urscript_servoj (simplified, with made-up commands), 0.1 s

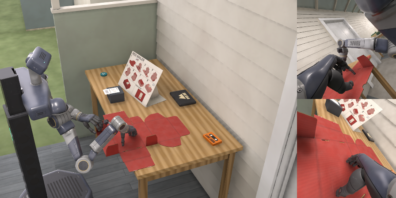R joints 71 44 -50 105 64 -95 -29, 446 -315 796, 2 1 -100, 82 58 2, 91, tips 15 -6 124, 21 99 125, 4 100 125, -13 99 122, -28 98 105. L joints -18 13 -53 119 -13 -47 20, 287 -222 864, 38 -61 -70, -35 61 -72, 41, tips 15 -19 124, 21 -74 125, 4 -75 125, -12 -75 121, -28 -77 109. Torso joints 410. Base. Camera -271 -1762 2085, 44 73 -52, 86 -52 0
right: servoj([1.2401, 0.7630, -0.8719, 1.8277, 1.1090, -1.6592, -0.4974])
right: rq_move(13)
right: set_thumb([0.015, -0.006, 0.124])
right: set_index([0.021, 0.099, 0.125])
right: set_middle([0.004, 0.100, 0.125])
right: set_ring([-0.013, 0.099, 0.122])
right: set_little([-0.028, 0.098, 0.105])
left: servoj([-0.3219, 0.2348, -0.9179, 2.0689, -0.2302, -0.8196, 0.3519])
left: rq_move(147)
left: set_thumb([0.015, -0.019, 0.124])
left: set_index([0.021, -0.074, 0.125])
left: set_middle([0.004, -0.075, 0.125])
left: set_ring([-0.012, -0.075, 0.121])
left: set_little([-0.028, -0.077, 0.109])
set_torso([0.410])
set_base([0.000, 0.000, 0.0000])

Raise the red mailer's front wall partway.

right: servoj([1.2504, 0.7385, -0.8832, 1.8171, 1.0986, -1.6486, -0.5221])
right: rq_move(52)
right: set_thumb([0.015, 0.003, 0.126])
right: set_middle([0.004, 0.095, 0.126])
right: set_ring([-0.012, 0.099, 0.122])
right: set_little([-0.028, 0.100, 0.105])
left: servoj([-0.4103, 0.0854, -0.9080, 1.9733, -0.6644, -0.6201, 0.6272])
left: rq_move(149)
left: set_thumb([0.015, -0.020, 0.124])
set_base([0.000, 0.000, -0.0003])
